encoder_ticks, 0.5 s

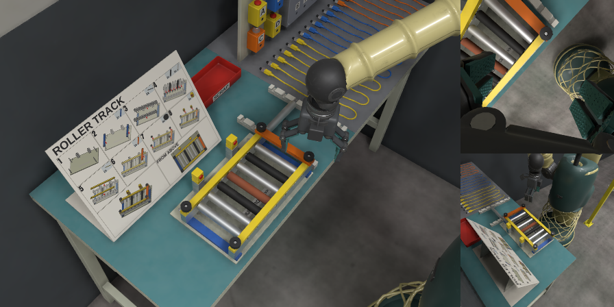R joints 161 20 41 111 -29 -69 124, 577 -45 198, 0 1 -100, -97 -25 0, 112. Torso joints 405. Base. Camera 424 652 1151, 27 -51 -82, -88 -47 0
3884,2276,2514,3313,1718,1260,3456,112,405,0,0,2048

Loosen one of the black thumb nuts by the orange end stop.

3862,2340,2511,3329,1651,1245,3675,112,406,0,0,2048
